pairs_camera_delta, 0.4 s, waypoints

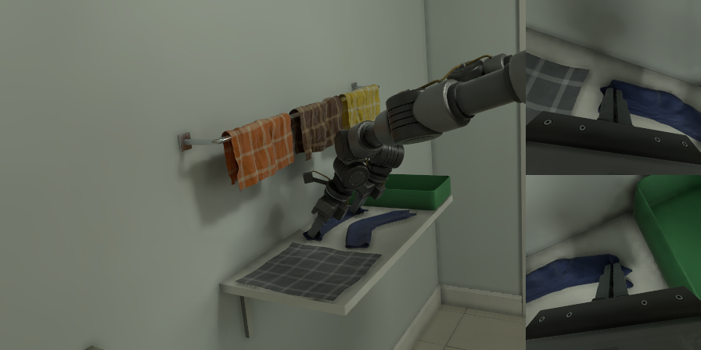R 272 97 1614, -31 75 59, 69 -25 68, 3. L 136 151 1463, -40 79 47, 47 -26 84, 4. Base. Camera 1339, -12 -97 -23

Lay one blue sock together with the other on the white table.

R: position x=+6 y=-34 z=-21 rotation rx=+0.1 ry=+0.1 rz=-0.1 grip=-3 | L: position x=+12 y=-36 z=-15 rotation rx=-0.4 ry=-0.5 rz=+0.3 grip=+2 | base forward=+0 left=+0 turn_left=+0.0
